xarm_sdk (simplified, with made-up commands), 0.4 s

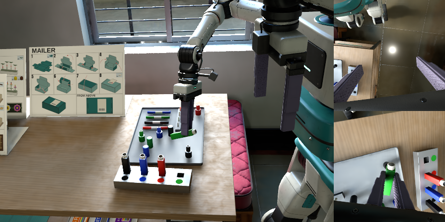R 412 -229 878, 13 27 -95, 58 76 29, 19. L 310 207 1200, 0 0 -100, 0 100 0, 128. Base. Camera 599 831 1591, -10 -86 -51, -99 16 -7
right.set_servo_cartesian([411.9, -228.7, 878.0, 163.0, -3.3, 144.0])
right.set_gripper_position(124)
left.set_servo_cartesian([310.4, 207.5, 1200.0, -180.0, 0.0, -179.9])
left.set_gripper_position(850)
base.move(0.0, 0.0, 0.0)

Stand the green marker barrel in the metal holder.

right.set_servo_cartesian([423.2, -202.3, 887.3, 158.4, -16.3, 134.3])
right.set_gripper_position(0)
left.set_servo_cartesian([310.3, 207.4, 1200.1, -180.0, 0.0, -179.9])
